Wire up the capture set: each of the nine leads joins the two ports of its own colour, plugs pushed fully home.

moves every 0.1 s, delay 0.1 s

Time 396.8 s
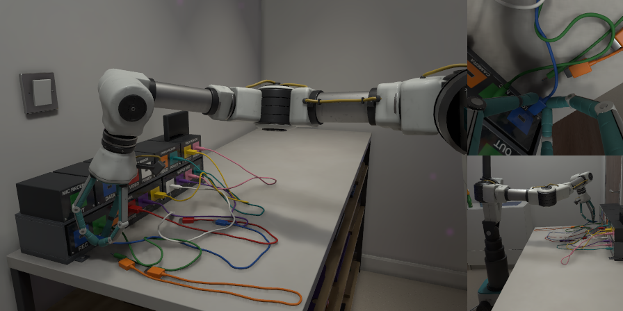C515 R432587420471595512483507402009t500483699i505505697m494507698e524529464

R493499502
R494498502
R496498501
R496498501
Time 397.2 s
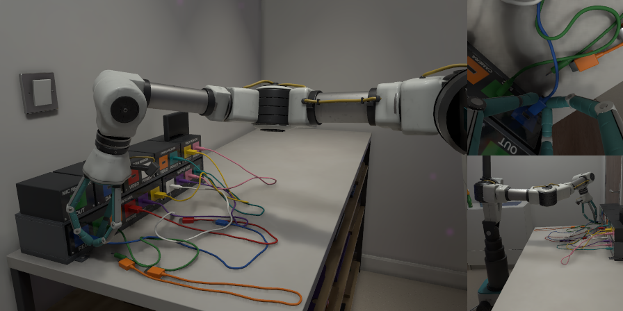C515 R429587421471595512482507402009t500483699i505505697m494507698e523528463

R497498500
R497497500t500511496i494496498m507492497
R498497500t500512496i492495497m508491496
R498496500t500514495i490493496m510490495
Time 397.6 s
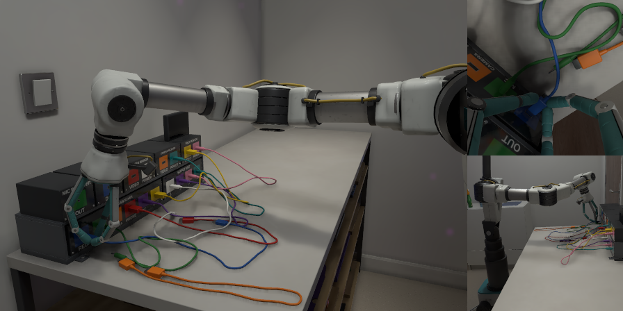C515 R428587422471595512482507402010t500484699i506506697m495507698e523528463

Rt500514495i488492495m512488494
R498497500
hold
Rm511488494
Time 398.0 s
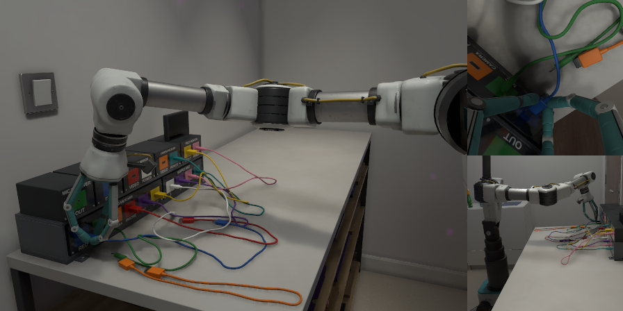C515 R428586422471595512482507402009t500484699i506506697m495507698e523528462

hold
Rt500513496i488491495m512488494
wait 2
R497498500501501501500t500520493i481487491m520484489
R495498501t500522492i479486489m521483487
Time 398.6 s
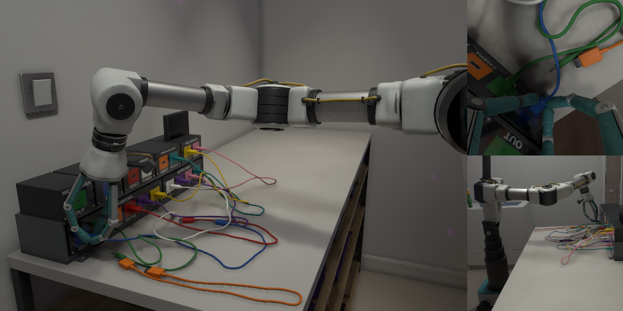C515 R428586422471595512482507402009t500484699i506506697m496507698e523528462

R494498501501502501500m522483487
R493499502i478485489
R493499503
R492499503500501501500
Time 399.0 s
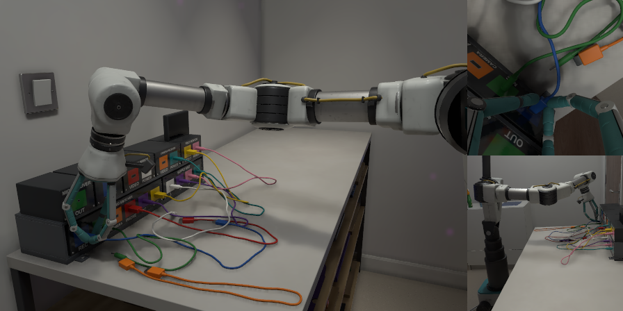C515 R427586422471595513480507402009t500484699i506505697m497507698e522527461

R491499503
R490499503500502501500
R489499504501502502500
hold
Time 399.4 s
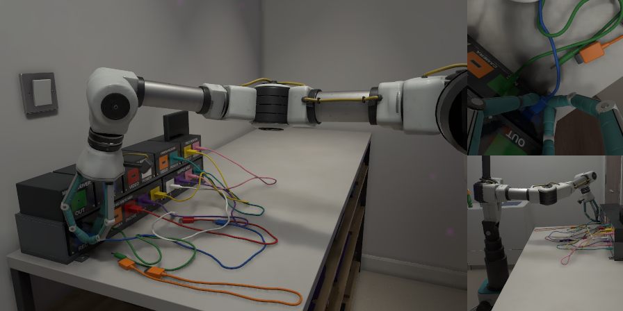C515 R426587423472595513478507403009t500484699i508505697m499507697e521527460

R492498502
R492498502
hold
hold
